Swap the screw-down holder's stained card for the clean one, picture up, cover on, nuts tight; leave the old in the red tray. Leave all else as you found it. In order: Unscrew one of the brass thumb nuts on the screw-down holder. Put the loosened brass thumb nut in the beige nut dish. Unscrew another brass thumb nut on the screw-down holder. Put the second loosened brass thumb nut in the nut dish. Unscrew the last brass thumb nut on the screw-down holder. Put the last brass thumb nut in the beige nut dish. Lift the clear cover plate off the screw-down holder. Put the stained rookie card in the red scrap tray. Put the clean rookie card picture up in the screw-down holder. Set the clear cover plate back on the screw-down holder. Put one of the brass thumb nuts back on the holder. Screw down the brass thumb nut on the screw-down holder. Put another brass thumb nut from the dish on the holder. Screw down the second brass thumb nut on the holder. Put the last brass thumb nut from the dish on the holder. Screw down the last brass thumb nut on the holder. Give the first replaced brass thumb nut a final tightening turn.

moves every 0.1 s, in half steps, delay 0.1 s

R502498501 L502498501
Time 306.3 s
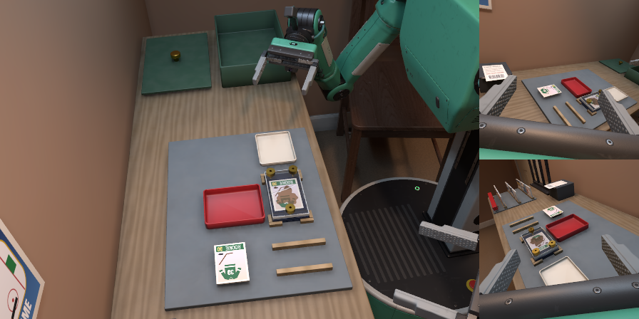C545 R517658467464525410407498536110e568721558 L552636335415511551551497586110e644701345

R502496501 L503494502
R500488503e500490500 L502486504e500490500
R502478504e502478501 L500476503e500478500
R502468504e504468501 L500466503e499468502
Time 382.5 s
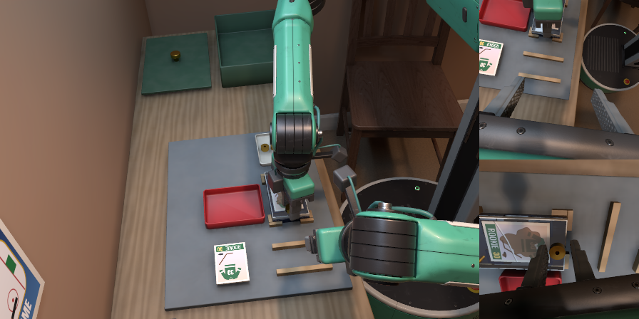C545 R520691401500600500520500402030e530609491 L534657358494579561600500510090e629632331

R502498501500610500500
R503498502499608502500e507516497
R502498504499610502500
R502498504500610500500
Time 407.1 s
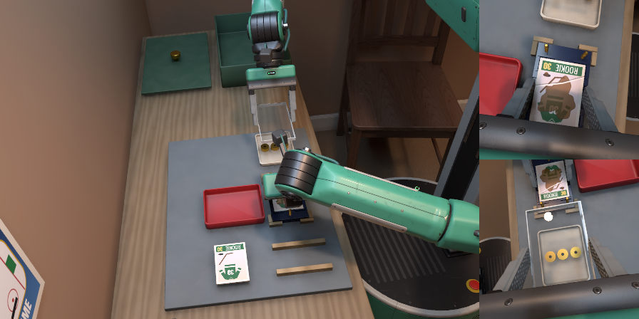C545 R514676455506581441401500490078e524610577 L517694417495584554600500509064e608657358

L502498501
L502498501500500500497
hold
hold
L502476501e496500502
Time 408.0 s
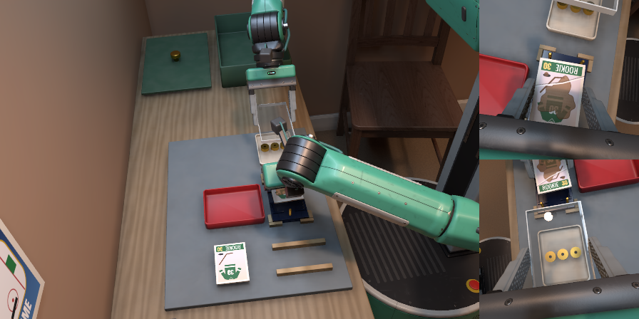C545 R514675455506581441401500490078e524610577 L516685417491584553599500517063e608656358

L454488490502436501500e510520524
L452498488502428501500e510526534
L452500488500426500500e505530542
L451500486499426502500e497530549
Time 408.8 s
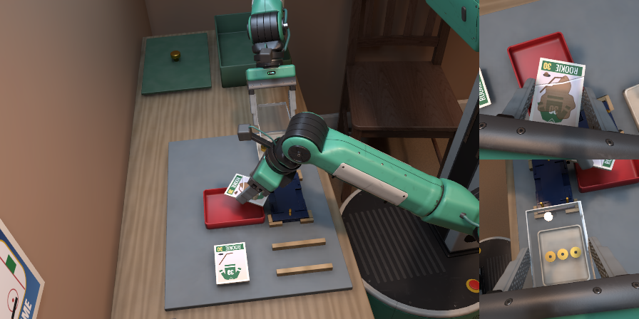C545 R514675455506581441401500490078e524610577 L495683411449584519534499594063e608666374

L465502488499438502500e457484495
L474512489499452502500e456464455
L486526492500472500500e468464448
L496526495500488500500e484478467
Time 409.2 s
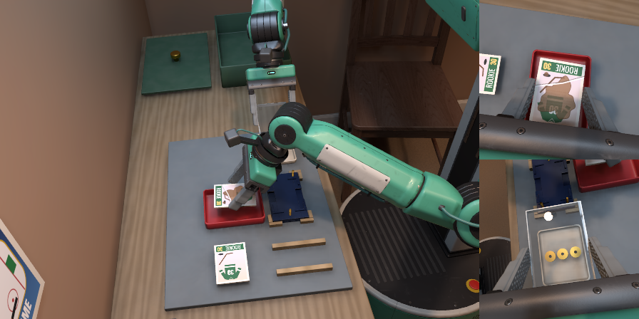C545 R514676455506581441401500490078e524610577 L488685408446584496494501600063e601664375

L500510500e494490488
Le497498498
hold
hold
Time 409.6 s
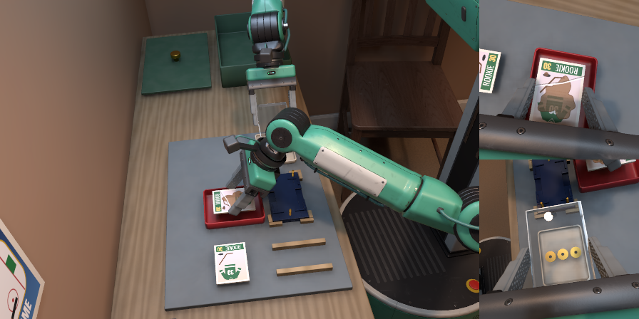C545 R515676455506581441401500490078e524610577 L487688408446584495491501600063e599661370

L500506503e496496499
L499522509e492494494
L498530510502498501500e491492491
L501530506e495494494
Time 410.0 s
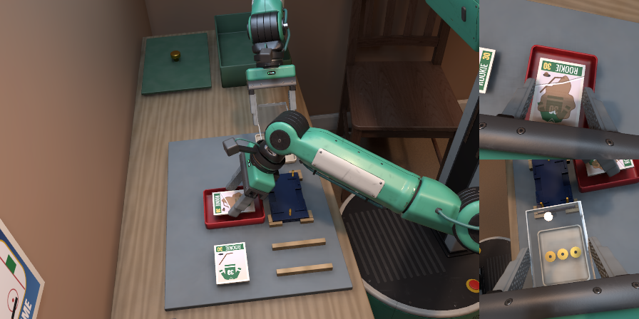C545 R514676455506581441401500490078e524610577 L487692409446584495491500600063e598661369

L502522501500500500500e498496496
L503512500500502500506e497498498
L502504501e496498499
L502500501500500500500
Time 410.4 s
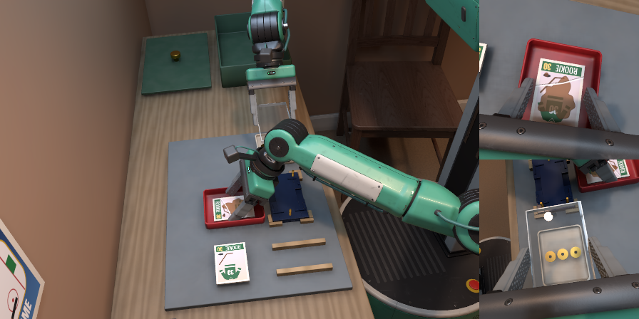C545 R514676455506581441401500490078e524610577 L487696409445584495491500600069e598660368

hold
hold
L503474502
L503448500500502500500
L499436487500516500500
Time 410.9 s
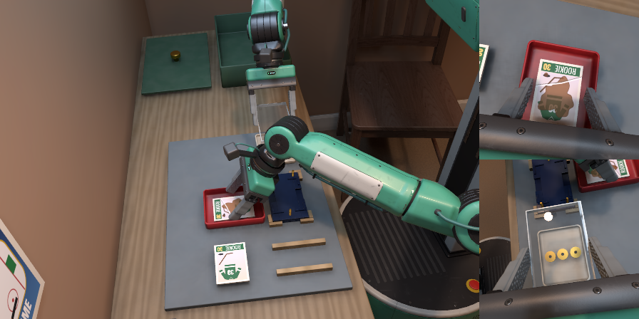C545 R514676455506581441401500490078e524610577 L487692409446584495491500600069e598659367

L498442474500534500511
L500464461499552502500
L500486451500566503500
L501496447502572501500
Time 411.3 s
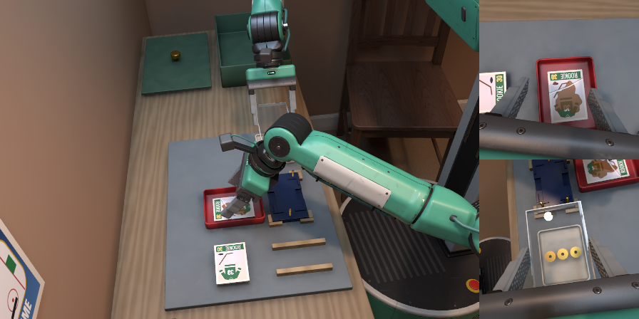C545 R514676455506581441401500490078e524610577 L486683403446584511521501598080e597651357

L502496445502572501500
L503496446500570503500e494456464
L503496446500570503500e482468480
L505496447500572500500e469472493
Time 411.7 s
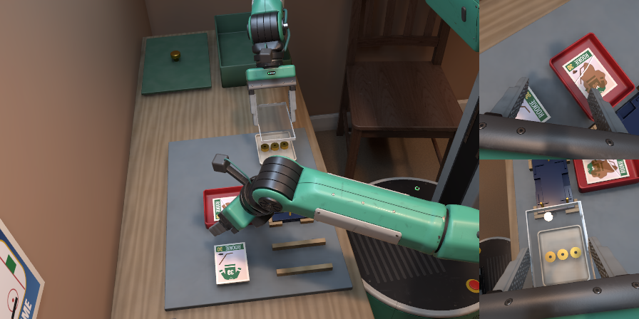C545 R514675455506581441401500490078e524610577 L486683390459583538568500573080e599639343

L507496444500572500500e454474502
L508496447502570501500e446478511
L508498447502568501500
L506508463502548501500
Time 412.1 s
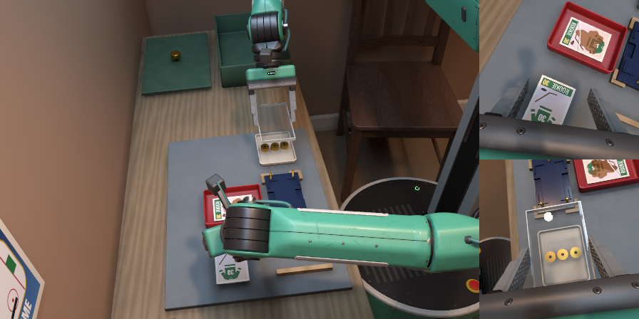C545 R514676454506581441401500490078e524610577 L487682378484582556596500528080e591633343

L504516483500526500500
L503512495500512500500
L503502500
hold
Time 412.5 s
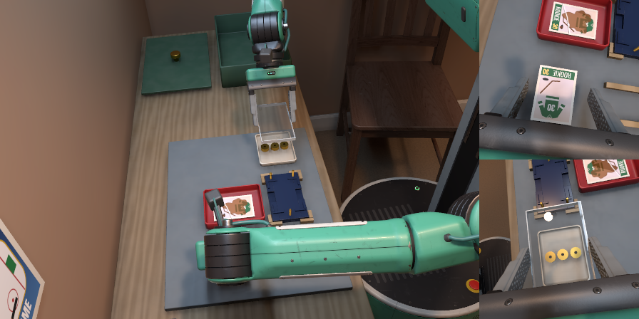C545 R514676454506581441401500490078e524610577 L488685374495581559600500509080e584631345

L502498501497500500500
hold
hold
hold
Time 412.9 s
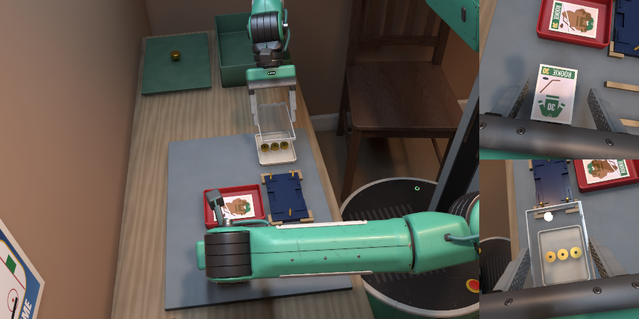C545 R514676455506581441401500490078e524610577 L488685374495581558600500509080e584631345

hold
L500518503500500500497
L498538506500498500500
L498542506500498500496
L500532503
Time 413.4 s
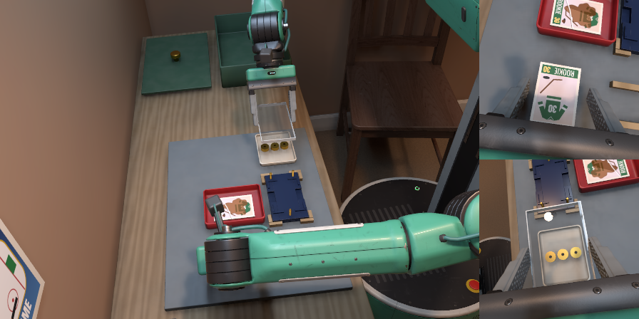C545 R514676455506581441401500490078e524610577 L487690374494581558599500510073e583633347

L503516502
hold
L502498501
L502498501500500500497
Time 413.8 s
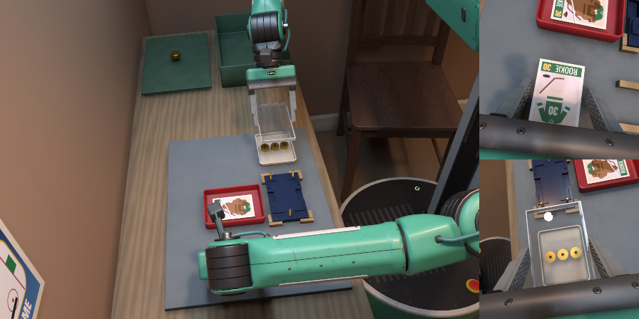C545 R515675454506581441401500490078e524610577 L487694374494581558599500510073e583634348

hold
L502496501500500500497
hold
L502498501500500500497
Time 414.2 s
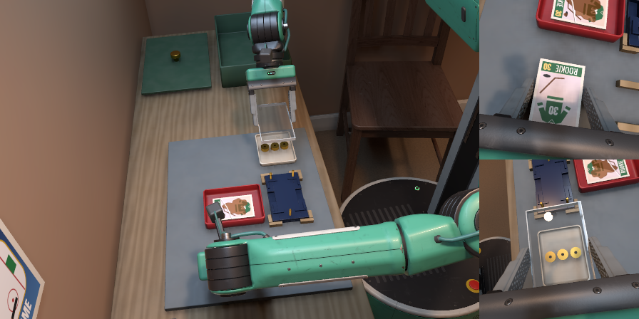C545 R514676455506581441401500490078e524610577 L487694374494581558599500510067e583634348

hold
L503498502499500502497
hold
L502496501500500500497
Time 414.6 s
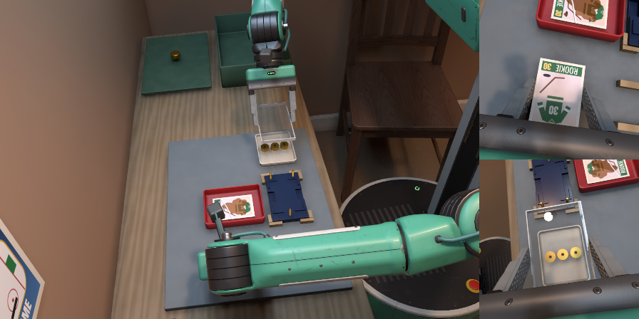C545 R514676455506581441401500490078e524610577 L487694374494581558599500510063e583634348

hold
hold
L503498502
hold
L502494501
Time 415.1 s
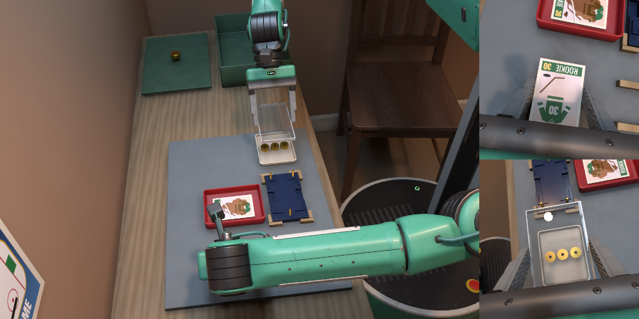C545 R514676455506581441401500490078e524610577 L487694374494581558600500510063e583634348

L502470501
L507446507
L525444534
L545458565
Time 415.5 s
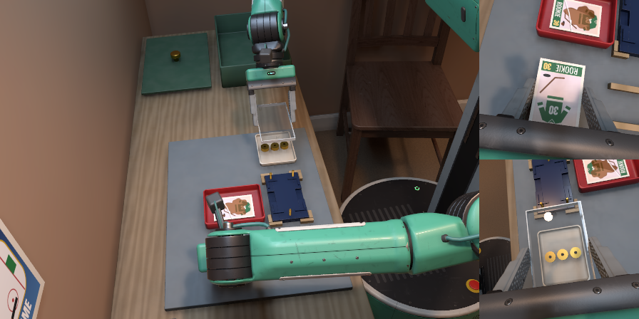C545 R514676454506581441401500490078e524610577 L488687375494581558599500510063e584632346

L559476583
L563490588
L564498591
L562500589
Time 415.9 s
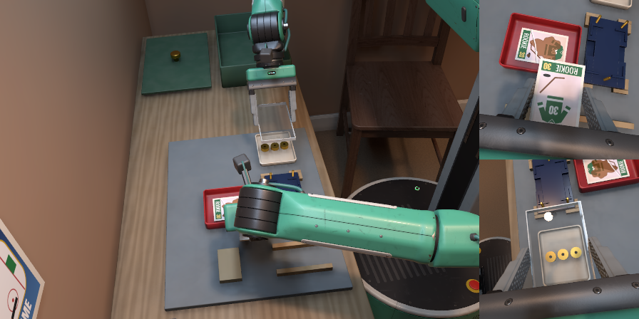C545 R515675455506581441401500490078e524610577 L501683393494582557599500510063e594634342

L564498591e528522505
L561500587
L552510573
L538524553
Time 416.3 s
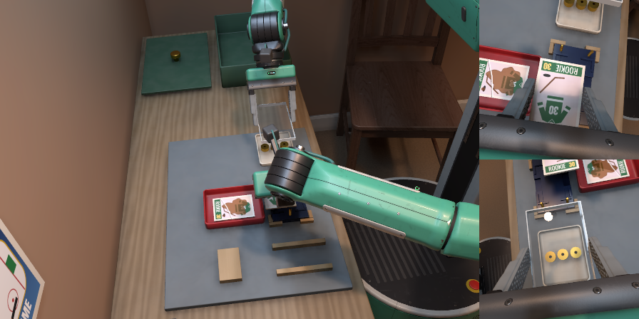C545 R515675455506581441401500490078e524610577 L514683412494582558599500510063e601638341

L519534528
L508536510
L503522502
hold
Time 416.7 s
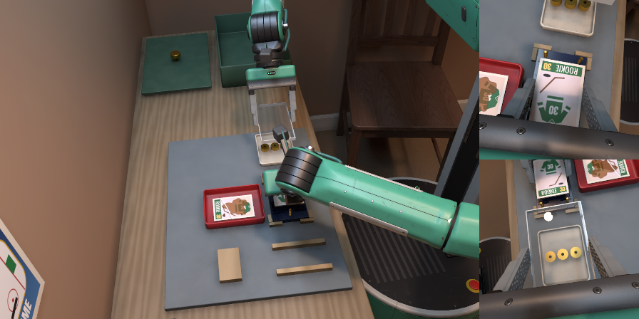C545 R514676455506581441401500490078e524610577 L517691417494581558600500510063e604641343

hold
L502504497495500494500
L503510495491500489500
L501508498493500493500
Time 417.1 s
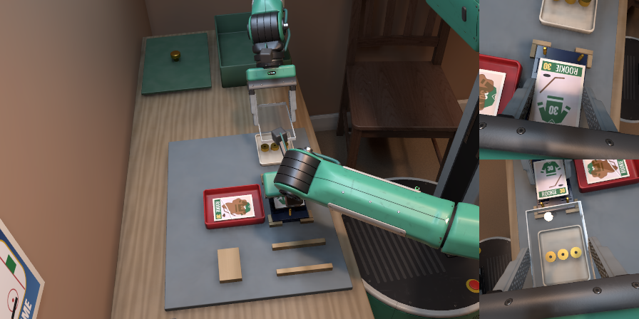C545 R515675455506581441401500490078e524610577 L518692417496582557599498510063e603642344

L502506501
L499502504498500499500
L497500505500500500500
L497500505502500504500
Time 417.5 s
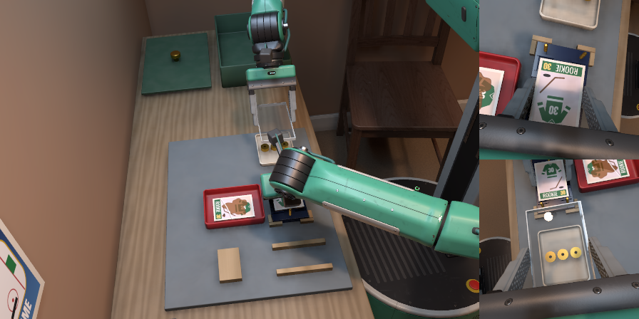C545 R514676455506581441401500490078e524610577 L517693417499584554599495510063e601642345

L500502503505500506500
L502502501506500509500
L502504501506500509500
hold
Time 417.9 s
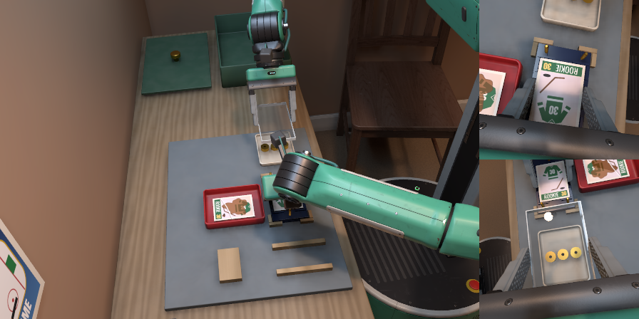C545 R515675455506581441401500490078e524610577 L517694417495582557600499510063e603642345

L502500501502500501509
hold
hold
hold
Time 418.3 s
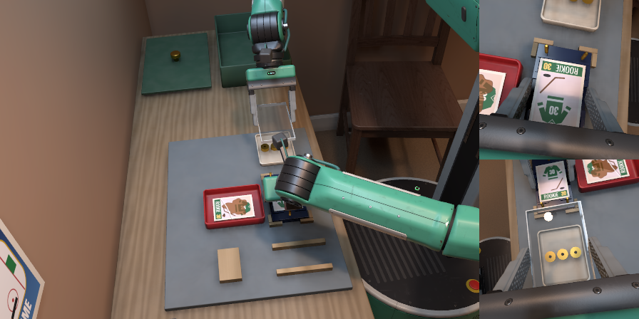C545 R514676455506581441401500490078e524610577 L517694417494581558600500510072e604643345

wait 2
L503476500
R501498498 L503450495
R505500479 L508436474
R508504454 L517436448500500500518
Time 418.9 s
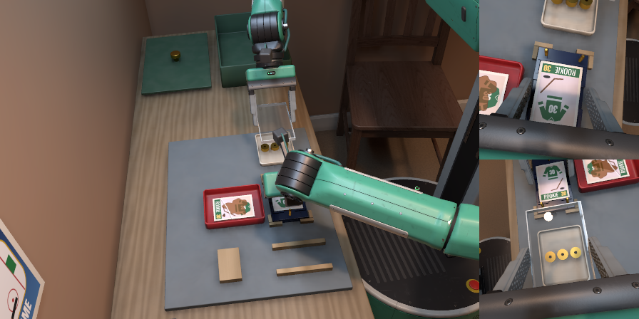C545 R514676454506581441401500490078e524610577 L517689417494581558600500510072e604641343

R511506432 L523446428
R512506420 L526458418
R511508415 L526460413503502500500
R510508416e486510415 L525462415
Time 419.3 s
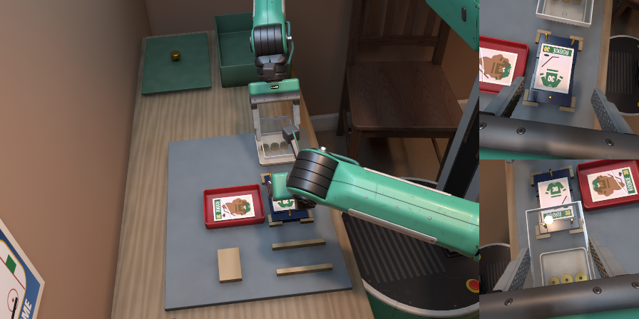C545 R516677441506581442401500490078e521613564 L521677402494581558599500510090e611631334

R511506418 L525462415
R510508419 L526460413501500498500
R510518429500500500500 L525460415503500500500
R508528447 L527462416
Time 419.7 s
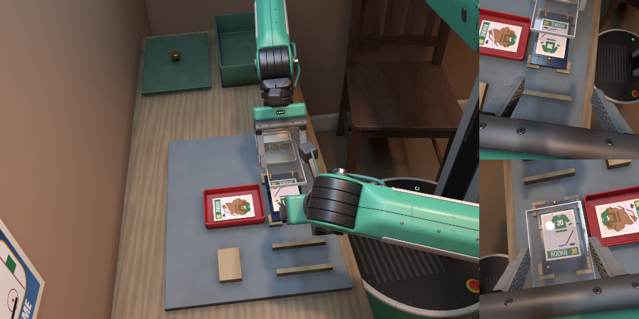C545 R518679424506581442401500490078e519616545 L526670385494580559600500510090e620620326

R505532472 L526464421
R503530492 L523464426500500500500
R502516501 L518472442
L513480460
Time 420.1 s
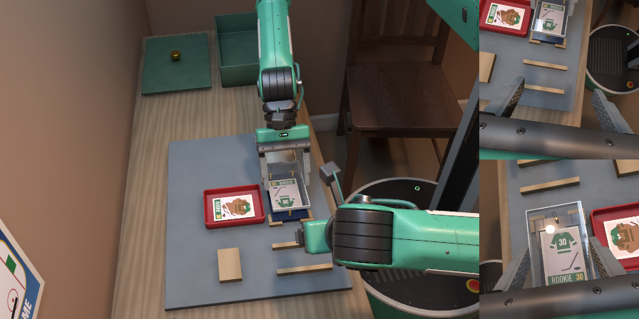C545 R519687413506581442401500490078e521621537 L532661364494579561600500510090e628610321

L507490480500500500500
L503494495
hold
L502498504500500500500
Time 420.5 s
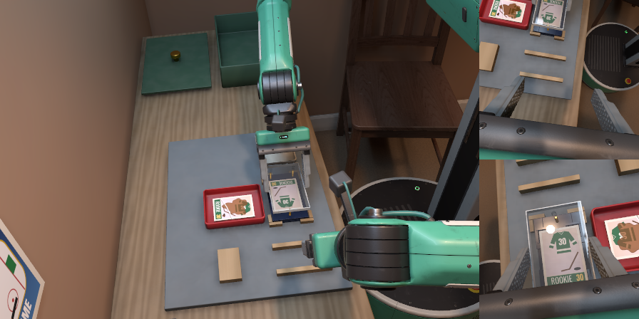C545 R519688413506581442401500490078e521621536 L533659358494579561600500510090e629606320

hold
R500498503
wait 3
R502498504
L502498504
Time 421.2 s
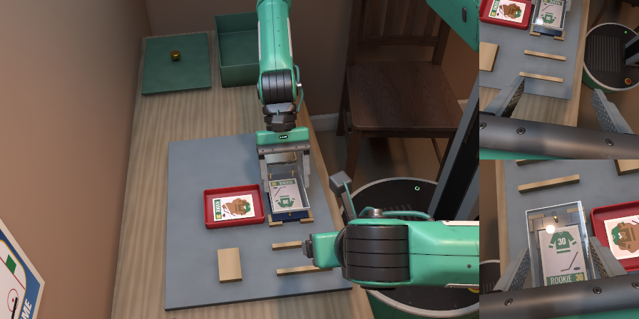C545 R519688413506581442401500490078e521621536 L533659358494579561600500510090e629607320

hold
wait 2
R500498503
R500500503
R500504503
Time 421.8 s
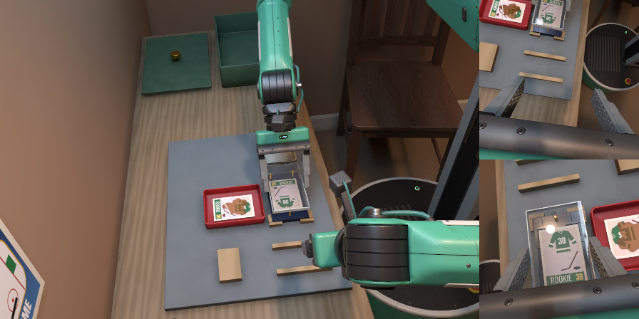C545 R519688414506581442401500490078e521621537 L533659358494579561600500510090e629607320

R502506501
R502506501
R503506502
hold
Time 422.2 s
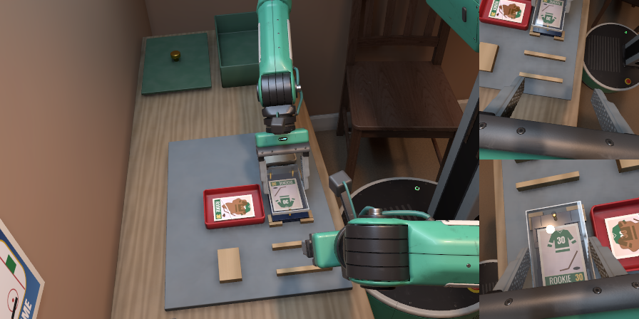C545 R519689414506581442401500490078e522622536 L533659358494579561600500510090e629607320

hold
R500498503
hold
hold
R502504501
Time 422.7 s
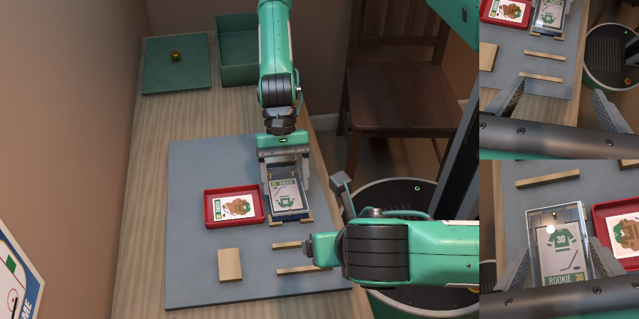C545 R519690414506581442401500490078e522622536 L533659358494579561600500510090e629607320

R502510501
R502510501
R502506504
R502502504
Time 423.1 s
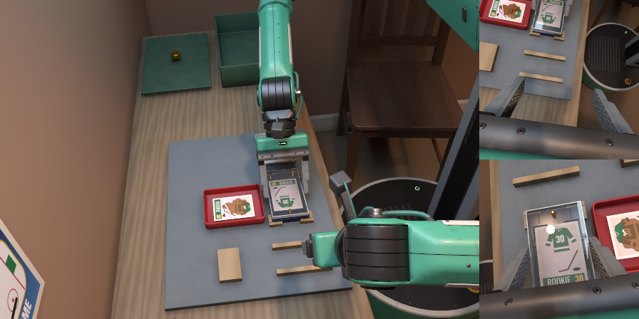C545 R518692414506581442401500490078e522623536 L533659358494579561600500510090e629607320

R503502502500500500510
R502500501500500500507
hold
hold
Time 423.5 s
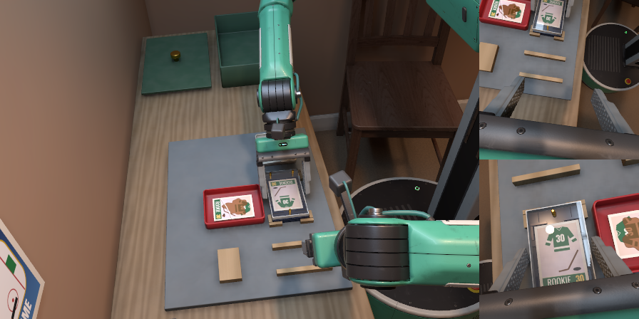C545 R519693414506581442401500490085e523624536 L533659358494579561600500510090e629607320

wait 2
R503474502
R504450505500504500500
R501444520506518502500
R498454538514534500460
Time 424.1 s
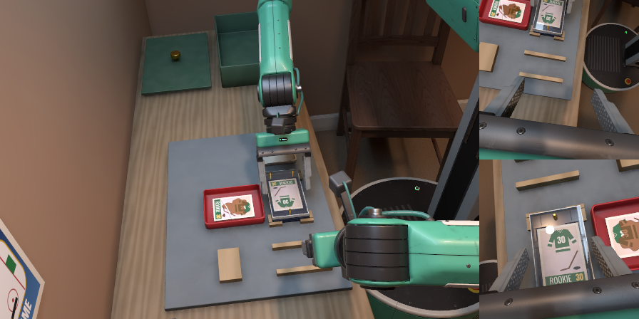C545 R519688414506581442400500491085e521622537 L533659358494579561600500510090e629607320

R496476551518546498460
R499494558519554497464
R501504562522558493500e500500507
R501506564523558492500
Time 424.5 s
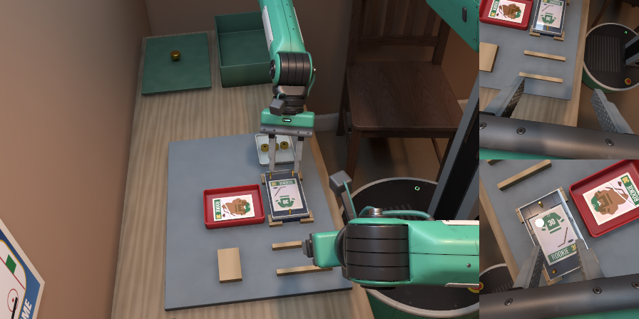C545 R518682424489588454403500523035e520618542 L533659358494579561600500510090e629607320

R503504563521558490500
R504504564518558488500
R507504563518558485500
R507504563517558483500 L500496503
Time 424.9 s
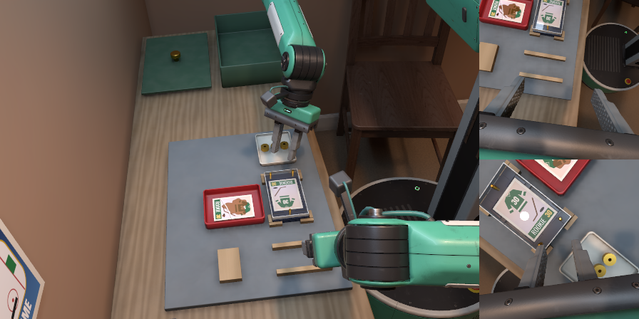C545 R518684438480595475422500563034e520620544 L533659358494579561600500510090e629607320

R508504562514556480500
R508504559511556481500
R509512553509558480500
R509520543508556479500e512520514
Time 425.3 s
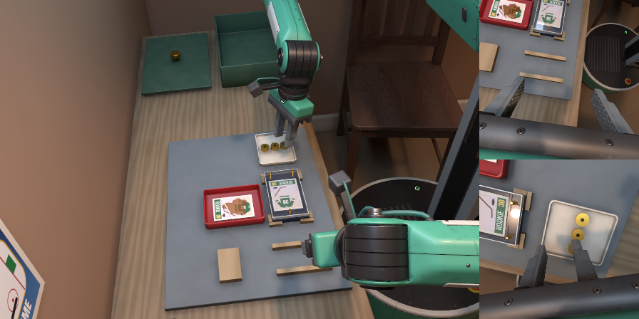C545 R519685451487599493456500590034e522623548 L533659358494579561600500510090e629607320

R507524525504542483500
R505526511504528488500
R502516504502514494500
hold
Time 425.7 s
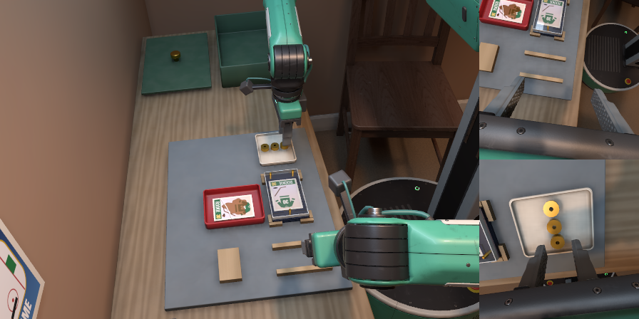C545 R521690457499600500488500599034e525627550 L533659358494579561600500510090e629607320

hold
R503508500
R501518498
R501520498
